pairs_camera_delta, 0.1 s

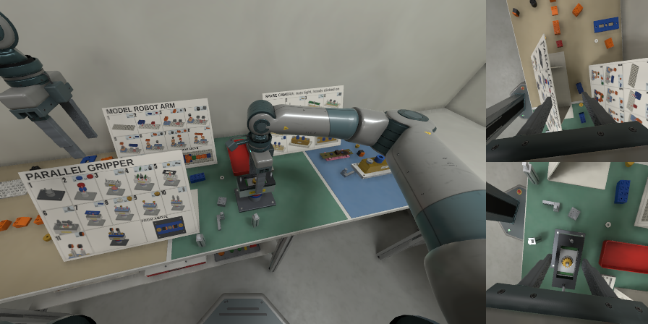R 46 67 623, 0 69 72, -22 -70 68, 76. L -437 -51 473, 0 69 72, -21 -71 68, 76. Base. Head 0 46. Camera 613, 0 -69 -72

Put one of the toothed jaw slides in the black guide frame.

R: position x=+10 y=-30 z=-26 rotation rx=-0.1 ry=-0.1 rz=-0.2 grip=-40 | L: position x=+0 y=+0 z=+0 rotation rx=-0.1 ry=-0.1 rz=+0.0 | base forward=+0 left=+0 turn_left=+0.0
